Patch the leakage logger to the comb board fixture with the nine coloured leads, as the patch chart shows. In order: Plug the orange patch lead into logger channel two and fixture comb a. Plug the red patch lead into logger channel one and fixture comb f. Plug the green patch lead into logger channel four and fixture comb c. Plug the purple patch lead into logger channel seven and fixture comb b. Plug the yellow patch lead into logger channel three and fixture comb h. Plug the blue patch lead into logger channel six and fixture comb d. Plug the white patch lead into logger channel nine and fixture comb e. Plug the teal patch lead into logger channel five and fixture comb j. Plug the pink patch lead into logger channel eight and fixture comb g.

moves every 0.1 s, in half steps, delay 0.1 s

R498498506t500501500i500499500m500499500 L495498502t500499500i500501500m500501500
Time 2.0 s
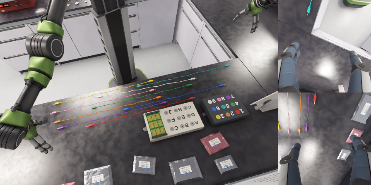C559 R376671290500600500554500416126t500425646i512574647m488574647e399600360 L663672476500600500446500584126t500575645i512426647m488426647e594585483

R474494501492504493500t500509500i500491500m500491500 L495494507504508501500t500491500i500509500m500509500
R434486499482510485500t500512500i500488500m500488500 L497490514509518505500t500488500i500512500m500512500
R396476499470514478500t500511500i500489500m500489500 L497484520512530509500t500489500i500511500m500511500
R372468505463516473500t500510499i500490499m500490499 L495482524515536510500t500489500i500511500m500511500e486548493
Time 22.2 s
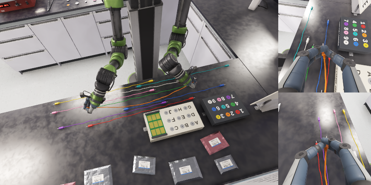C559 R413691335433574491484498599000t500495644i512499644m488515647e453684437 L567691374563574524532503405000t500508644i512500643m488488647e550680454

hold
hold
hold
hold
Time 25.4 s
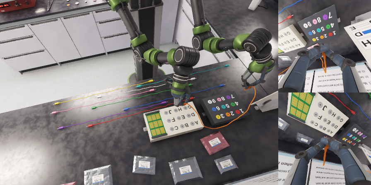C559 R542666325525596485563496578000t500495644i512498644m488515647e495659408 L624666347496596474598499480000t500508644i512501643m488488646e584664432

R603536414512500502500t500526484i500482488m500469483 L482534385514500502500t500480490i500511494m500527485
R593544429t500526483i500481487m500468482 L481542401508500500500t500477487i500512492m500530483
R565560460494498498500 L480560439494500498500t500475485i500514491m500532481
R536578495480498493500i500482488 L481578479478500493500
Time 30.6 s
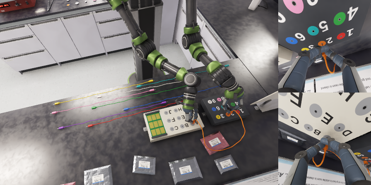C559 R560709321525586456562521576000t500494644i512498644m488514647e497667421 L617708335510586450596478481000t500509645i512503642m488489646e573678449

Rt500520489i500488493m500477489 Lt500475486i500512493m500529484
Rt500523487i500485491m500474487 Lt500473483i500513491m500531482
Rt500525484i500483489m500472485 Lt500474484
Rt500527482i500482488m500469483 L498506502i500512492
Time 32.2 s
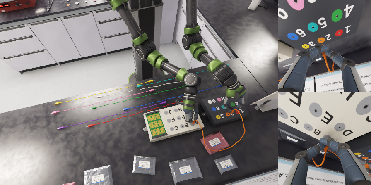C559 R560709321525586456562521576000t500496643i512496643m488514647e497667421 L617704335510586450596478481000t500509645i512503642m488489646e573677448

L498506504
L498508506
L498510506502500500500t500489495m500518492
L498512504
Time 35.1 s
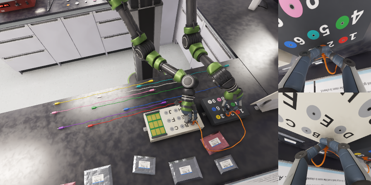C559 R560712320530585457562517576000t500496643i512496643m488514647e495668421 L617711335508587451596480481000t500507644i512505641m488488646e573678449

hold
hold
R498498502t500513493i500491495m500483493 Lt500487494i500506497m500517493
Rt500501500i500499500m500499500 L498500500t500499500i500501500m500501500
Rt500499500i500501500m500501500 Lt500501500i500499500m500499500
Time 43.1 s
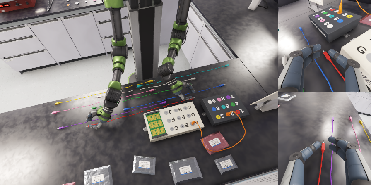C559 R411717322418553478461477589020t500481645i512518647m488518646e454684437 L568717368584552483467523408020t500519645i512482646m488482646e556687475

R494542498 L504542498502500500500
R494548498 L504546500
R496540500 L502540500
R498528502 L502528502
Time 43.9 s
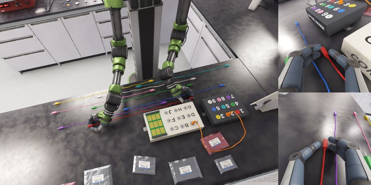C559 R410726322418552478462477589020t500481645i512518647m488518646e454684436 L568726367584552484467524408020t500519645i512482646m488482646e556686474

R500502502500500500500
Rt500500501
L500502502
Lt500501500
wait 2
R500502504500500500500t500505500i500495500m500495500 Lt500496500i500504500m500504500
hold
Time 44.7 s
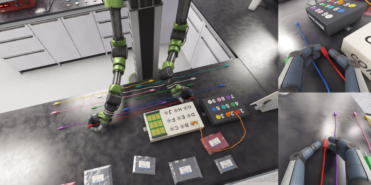C559 R410726321418552478461477589020t500482646i512518647m488519647e454684436 L568726367584552484467524408020t500519645i512482646m488482646e556686474

Rt500506500i500495500 Li500504500
Rt500506500i500495500m500494500 Lt500496500i500505500m500505500
Rt500506500i500495500m500494500 Lt500496500m500506499
Rt500506500i500495500m500493500 Lt500496500i500505500
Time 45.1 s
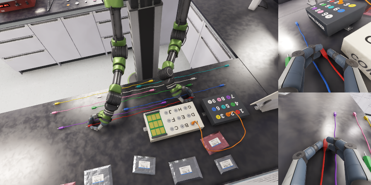C559 R410726322417552478461476589008t500489646i512511647m488517648e454684436 L568726367584552484468524408011t500513645i512488646m488483647e556686474

Rt500505500i500495500m500492499 Lt500496500i500505500m500507499
Rt500502500i500495500m500491499 Lt500496500i500505500
Rt500512494i500491496m500487495 Lt500496500i500505500
Rt500524484i500483490m500478489 Lt500499500i500501500m500503499
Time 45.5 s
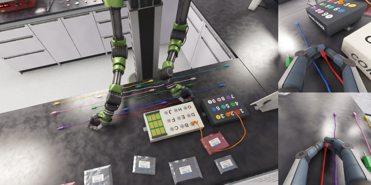C559 R410725322417552478461476589002t500492646i512506647m488515648e454684436 L568726367584552484468524408005t500510645i512493647m488483648e556686474

Rt500532476i500477485m500470483 Lt500489494i500508496m500513495
Rt500529479i500481488 Lt500477486i500517490m500523489
Rt500526482m500468483 Lt500471479i500523485m500531484
Rt500525483m500467483 Lt500476484i500520488m500532484
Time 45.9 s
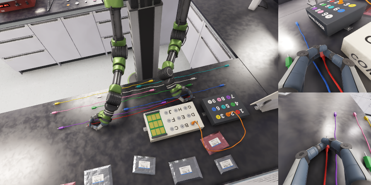C559 R410726322417552478461477589000t500497642i512500643m488516648e454684436 L568726367584552484468524409000t500503642i512498644m488483647e556686474

Lt500479486m500533483
Lt500480487
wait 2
R500496502 L500494500498500502500
R500484502498502498500 L500482498498498504500
R504456498496506492500 L500454496494492508500
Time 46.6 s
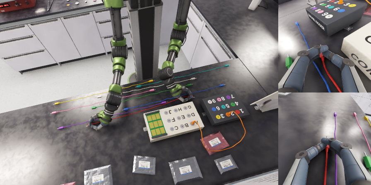C559 R410726322417552478461477589000t500497642i512500643m488516648e454684436 L568726367584552484468524408000t500502641i512500643m488483647e556686474

R506422496493512484500t500523486i500485491m500468483 L498424494490486512500t500484492i500513493m500529486
R510394492489520476500t500518490i500489494m500472486 L496396492485478519500t500489495i500509495m500525488
R512376490487526470500t500512495i500493497m500477490 L496380490481472523500t500495499i500504498m500520491
R514370487485530467500t500509497i500497499m500480492 L496372486479468527500t500495498i500504498m500518492
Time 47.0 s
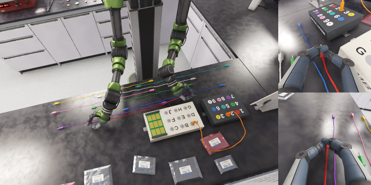C559 R411714321421559481466484593000t500497643i512500643m488516648e453683433 L568714366581557487474516405000t500504642i512500643m488484647e555686471

R514372487487528466500i500496498 L496374486479468525500
R512392488489524472500t500511495m500481492 L496394488483472523500t500492497
R510418492491518478500 L496420494487478518500
R506450498 L498452498
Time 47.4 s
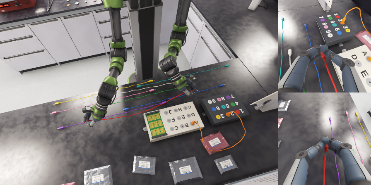C559 R413695318430571488478495597000t500495645i512501644m488515647e453680424 L567695364574567493488503401000t500506643i512500644m488485647e553683463

R504474500
hold
R502496502500502500500
hold
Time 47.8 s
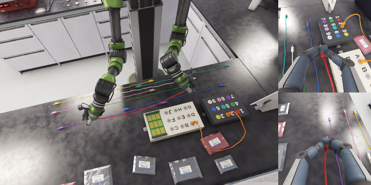C559 R413691318433573489481498598000t500495645i512501644m488515647e453679423 L566691363572569495492500400000t500506644i512500644m488485647e552683461

hold
hold
hold
hold
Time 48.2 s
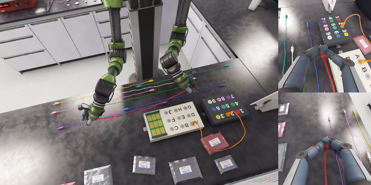C559 R414691318433573490482498598000t500495645i512501644m488515647e453679423 L566691363572569495492501400000t500506644i512500644m488485647e552683461

hold
hold
hold
R514496504498502496500 L508496502498496504500
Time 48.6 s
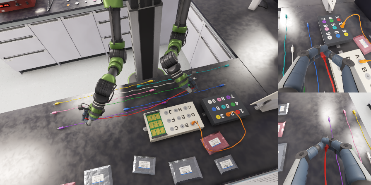C559 R414691318433573490482498598000t500495645i512501644m488515647e453679423 L566691363572569495492501400000t500506644i512500644m488485647e552683461

R528490507496506492500 L516490505494490508500
R554482512495512486500 L532484505488482514500
R575476517493516480500 L544478506481474517500
R595470521491520474500 L556472504479468521500
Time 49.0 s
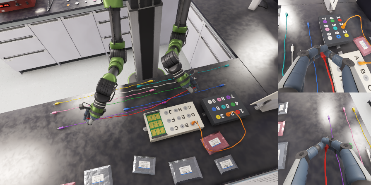C559 R418690319436576491486500599000t500495645i512501644m488515647e454679422 L569690364569572496498496400000t500506644i512500644m488485647e553683460

R603468524489522472500 L560470504477464525500
R607468524487524470500 L562468506475462527500
R607468524487524470500 L562468506475462527500m500519492
R607468524489526468500 L562468506475462525500
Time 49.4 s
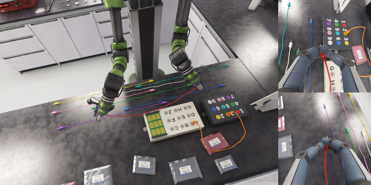C559 R435686322448585493498508600000t500495645i512501644m488515647e459678421 L578686364559581499519485403000t500506644i512500644m488485647e556682458

R607468526489526468500 L562468506475462525500
R609468526489526468500 L562470506475462525500
R609468526489524470500 L562470506475462525500
R609468524489524470500 L562470508475462525500
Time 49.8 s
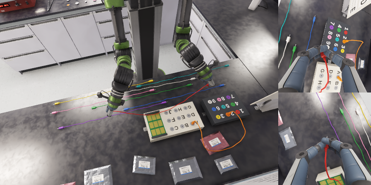C559 R452681326463593493514513598000t500495645i512501644m488515647e463677420 L588681365547588498542476412000t500506644i512500644m488485647e560681454

R607468524489524470500 L564468508475462525500
R607470524489524468500 L564468506475462527500
R607470526489524468500 L562468506475462527500
R605470526489524468500 L562468506475462527500
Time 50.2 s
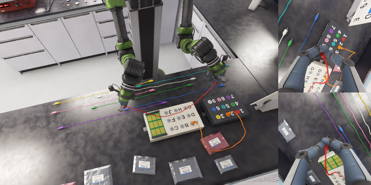C559 R468677330476597492527515595000t500495645i512501644m488515647e467676419 L596677366536593495560473425000t500506644i512500644m488485647e563680452

R607470526489524468500 L560468508475462525500
R607470526487524468500 L562470508475462525500
R607470526487524470500 L562470508475462525500
R605470526489524470500 L562470508475462525500
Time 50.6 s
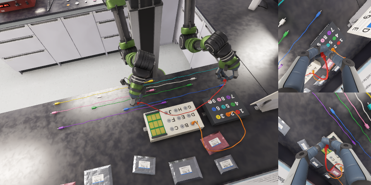C559 R486672333493599487542514589000t500495645i512501644m488515647e473675418 L606672366524596488578474444000t500506644i512500644m488485647e568678449

R605470526489524470500 L560470508475462527500
R605470526489524468500 L560470508475462527500
R605470524489524468500 L560470506475462527500
R603474520489524470500 L558472502477464525500
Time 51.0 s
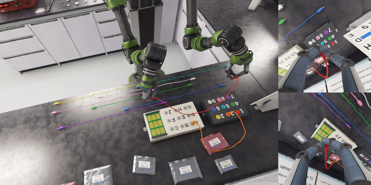C559 R505667338509598480558511581000t500495645i512501644m488515647e481673419 L616667367512597477593481468000t500506644i512500644m488485647e576676446

R600478508491522472500 L554476494481466523500
R587490479499518478500 L545488466489472520500
R570504442504512486500 L538504433498480514500
R551520406514508495500 L528518395508488510500
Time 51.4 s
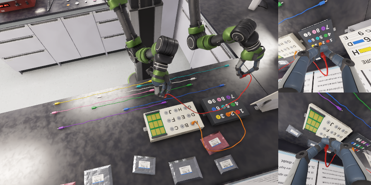C559 R521664338520595475568505573000t500495645i512501644m488515647e487669417 L625664365504595469599491487000t500506644i512500644m488485647e582671441

R540530377518504501500t500513494i500494497m500479491 L521528371516496507500
R533534363520502503500t500516492i500492496m500477489 L515534358520498505500t500489495i500508496m500522490
R529538363520500503500t500519489i500489494m500474487 L513536358520500503500t500486493i500510495m500524488
R524544385t500522487i500487492m500472485 L510542376514500502500t500483491i500513493m500527486
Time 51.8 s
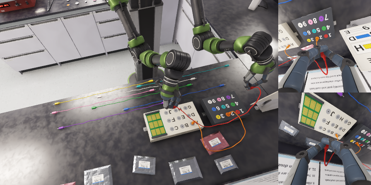C559 R528668322520596483570498571000t500495645i512501644m488515647e491660407 L629668347501597476599496490000t500506644i512500644m488485647e585662430

R515552418t500524484i500485490m500469483 L505552404504500500500t500480488i500514491m500529484
R503570476490500498500t500526482i500483489m500467481 L500570450490500498500t500477486i500516490m500531482
R491584528476500495500t500526483i500484490 L496584494474502493500t500476485i500516489m500532481
R482594569464500493500 L497592530464502491500t500477486i500516490
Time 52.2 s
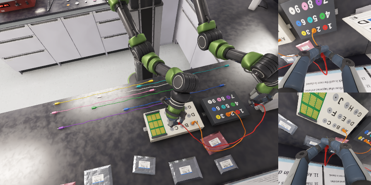C559 R532677306519597488570495571000t500496644i512499642m488515647e493649397 L631677330500598481599498490000t500505643i512502643m488485647e587651420

R477590589456498490500t500520488i500489493m500470484 L500590548458502489500t500479488i500514491m500531483
R477584591456498488500t500515492i500493496m500474487 L506584554456500488500t500485493i500510495m500527486
R477578583458500491500t500510496i500497499m500478490 L510580550458500491500t500490496i500505497m500522489
R482568565468500491500t500510496i500497499m500479490 L511570540466500493500t500494499i500502499m500519491
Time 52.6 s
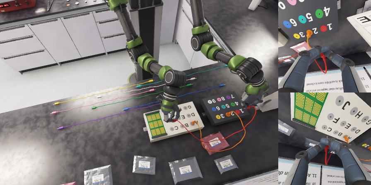C559 R529693319525591465570508571000t500496644i512499642m488515647e482674422 L632693336506591459599489491000t500505643i512502643m488485647e581671440

R486558546478500495500t500510496i500497499m500480491 L509558528476500495500t500493498
R493542526488500496500 L505542516t500492497
R496528512494500498500m500481491 L500528508
R498514504 L498514504t500490496i500504498
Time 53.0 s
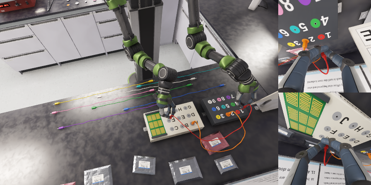C559 R527701326527585455570514570000t500494645i512500643m488515647e477680432 L633701339508585447599486492000t500507645i512501643m488486646e579676448

L498506502
R498502502
hold
hold
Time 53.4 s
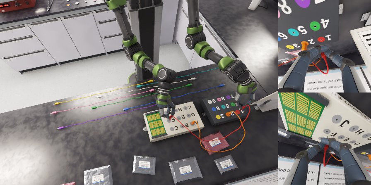C559 R527703326528584454571515569000t500494645i512500643m488514647e476681433 L633704340508584447599485493000t500507645i512501644m488486646e579677449

hold
R498498502
hold
R496498502 L498496502
hold
L496496502
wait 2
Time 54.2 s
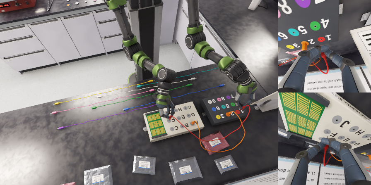C559 R527704326528584454571515569000t500494645i512500643m488514647e476681433 L633703340509584447599485493000t500507645i512501644m488486646e579677449

hold
R498502502500500502500 L498502502500500494500
R498506502500500506500 L496508502503500484500
R498512502498500510500 L494516500505500474500
R500514502498500512500 L492520500507500466500
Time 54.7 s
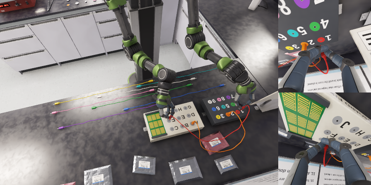C559 R527704326526585454570516569000t500494645i512500643m488514647e476681433 L633704340512584448598481492000t500507645i512501644m488486646e578677449

R500518502498500510500 L492522500507500468500
R500516502 L492520500505500476500
R498516502500500504500 L496518500
R498516502 L498514500
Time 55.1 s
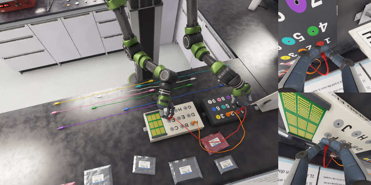C559 R527707326522586453569520569000t500494645i512500643m488514647e477680433 L632708339525583451594466491000t500507645i512501644m488486646e575678450

R500514502 L500512502500500498500
R500510500 L500508502
hold
Rt500515492i500494496m500479490 L498504500t500488494i500506496m500519491
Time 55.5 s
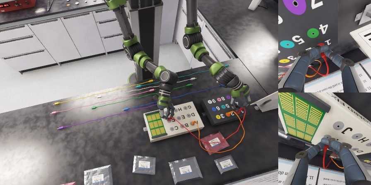C559 R527709326521586453569521569000t500494645i512500643m488514647e477680433 L632710339527583451593465491000t500507645i512501644m488486646e575678450

Rt500519490i500492495m500477489 Lt500485492i500508495m500522490
Rt500521487i500489493m500474487 Lt500481490i500511494m500524488
R498504502t500524485i500487492m500472485 Lt500479488i500513492m500527486
Rt500526483i500486491m500469483 Lt500477486i500515491m500529484
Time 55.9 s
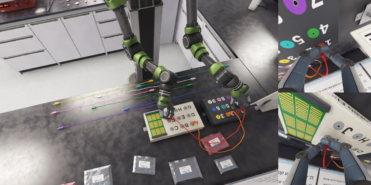C559 R527709326522586453569521569000t500495644i512498642m488514647e477680433 L632710339527583451593465491000t500506644i512502643m488486646e575678450

R498506502t500527483i500485491m500468482 L500504502t500474484i500516490m500532483
R498508502 L500506502
R498514500500500498500t500526483 L500512502500500502500m500532482
R496520500500500496500 L502518500498500504500
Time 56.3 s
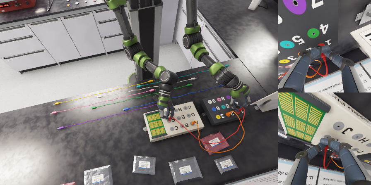C559 R527709326522585453569520569000t500496644i512497642m488515647e477681433 L632710339527583451593465491000t500505643i512504642m488486646e575678450

R496524498500500494500 L502524500
R498526496500500494500 L504526498496500506500
R498528498 L502526500
R498530498502500496500 L502528498498500504500
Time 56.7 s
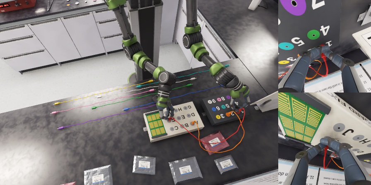C559 R527711325525584452570518569000t500496643i512497642m488515646e476681434 L632712339525582448594467492000t500505643i512504642m488486646e575678451

L502528498
R498528496t500528480m500471486
hold
Lt500472481m500528487
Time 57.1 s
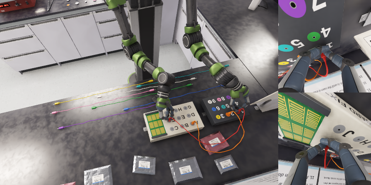C559 R527712325527584452570517569000t500497643i512497642m488516646e476681434 L633713339524582447594467492000t500505643i512504642m488486646e575678451

hold
Rt500526482m500469485
R498518500
R498512500 L500512500
R498506500 L500506500
R498500500 L498500500
